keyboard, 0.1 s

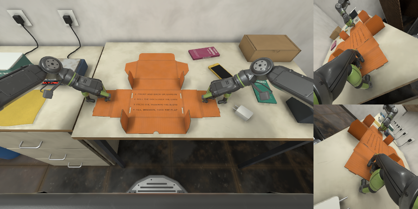R 250 518 368, -9 100 0, -100 -9 0, 28, tips 16 17 107, 16 77 107, 6 44 74, -10 40 66, -22 39 60. L -255 517 375, 11 99 0, -99 11 1, 29, tips 16 -17 107, 16 -77 107, 6 -44 74, -10 -40 66, -22 -39 60. Base. Head 0 55. Camera 517, 0 82 57, 100 0 0

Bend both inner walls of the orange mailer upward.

R> a3 w1 L> d2
